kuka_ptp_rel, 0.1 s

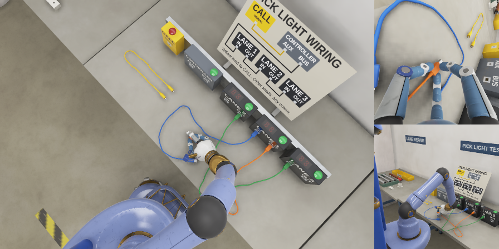R joints 4 52 4 110 -105 -47 86, 496 182 18, 5 74 -67, 89 27 36, 16, tips 0 -15 145, 13 8 146, -14 10 146. Torso joints 592. Base. Camera 390 88 1143, 11 13 -98, 72 -69 -1

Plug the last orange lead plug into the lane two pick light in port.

PTP_REL {A1 0.01, A2 -0.11, A3 0.00, A4 0.09, A5 0.00, A6 -0.01, A7 -0.01}
GRIP(0.0)
SET_thumb({thumb_x 0.0, thumb_y 3.0, thumb_z -1.6})
SET_index({index_x -3.3, index_y -1.8, index_z -2.3})
SET_middle({middle_x 3.1, middle_y -1.7, middle_z -2.4})
